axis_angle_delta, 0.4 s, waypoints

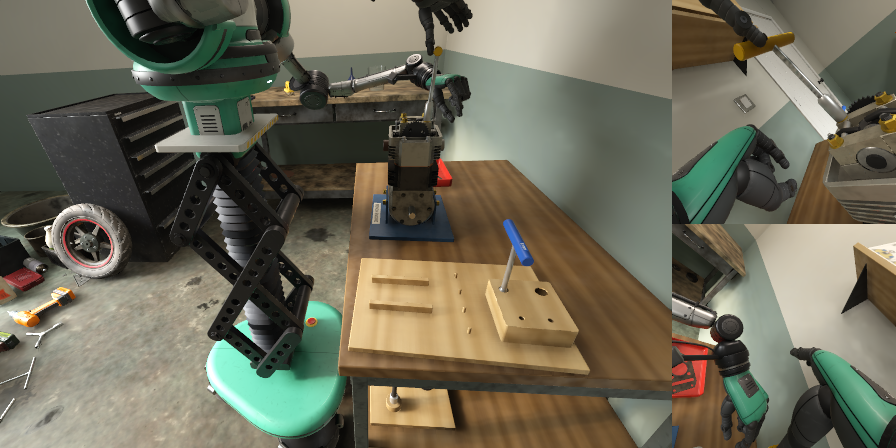R 491 189 1207, 37 6 -93, 53 81 27, 96, tips 8 -31 113, 24 128 112, 4 135 116, -15 130 111, -33 115 94. L 536 157 1043, 30 -51 -81, -37 72 -59, 7, tips 15 -32 124, 15 -63 125, 6 -44 74, -10 -40 66, -22 -39 60. Base. Camera 313 -736 1242, -11 85 -51, 99 9 -6

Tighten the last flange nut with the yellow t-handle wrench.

right position: 3.2 -6.6 0.0; rotation: 0.75 -0.66 -0.03 0.5; thumb: -0.3 0.1 0.0; index: 0.0 0.2 -0.1; ring: 0.0 0.0 0.0; little: -0.1 0.1 -0.1
left position: 0.0 -0.1 0.1; rotation: 0.82 -0.57 0.04 0.1; gripper: 0.7; thumb: 0.0 0.0 0.0; index: 0.0 0.1 0.0; middle: 0.0 0.0 -0.1; ring: 0.0 0.0 0.0; little: 0.0 0.0 0.0
